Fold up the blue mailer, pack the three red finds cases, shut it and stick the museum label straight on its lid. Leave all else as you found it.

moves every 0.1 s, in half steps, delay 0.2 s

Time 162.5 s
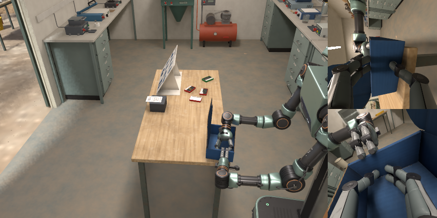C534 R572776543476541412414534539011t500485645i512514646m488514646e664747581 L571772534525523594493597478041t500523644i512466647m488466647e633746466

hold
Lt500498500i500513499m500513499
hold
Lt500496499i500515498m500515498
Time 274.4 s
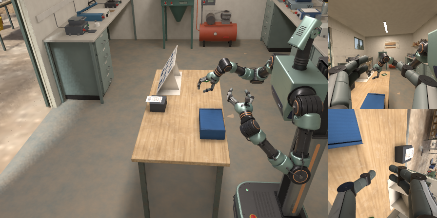C534 R551736650441580512422440515030t500476646i512523647m488523647e652726674 L583683547497472596600508506065t500542645i512460647m488459646e644749472

B515568507
B515568507
B515569507
B515567506
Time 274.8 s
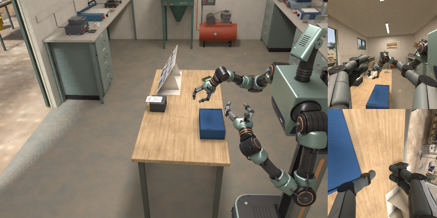C534 R540736618441580511421440513030t500476646i512523647m488523647e640726644 L574683515495472596599508508065t500542645i512460647m488459646e636749441

B515567506
B514564506
B513560506
B513556506
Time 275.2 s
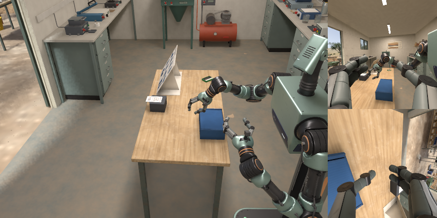C534 R530736586441580510421440512030t500476646i512523647m488523647e629726615 L566683485493472596599508510065t500542645i512460647m488459646e629749412

B512552505
B511548505
B509542504
B508537504
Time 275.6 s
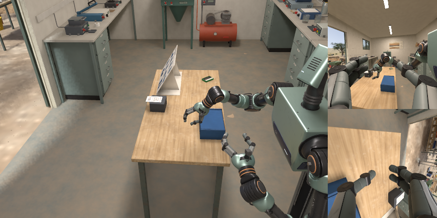C534 R523736565440580509421440511030t500476646i512523647m488523647e621726591 L561683464492472596599508511065t500542645i512460647m488459646e624749388

B506530503
B505523502
B504516501
B502509501
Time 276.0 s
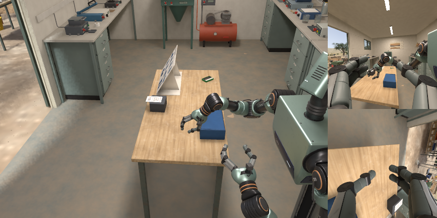C534 R519735549440580509421440510030t500476646i512523647m488523647e616726577 L557683449491472595599508512065t500542645i512460647m488459646e622749374

B501503500
B503501499
B508502497
B513503495
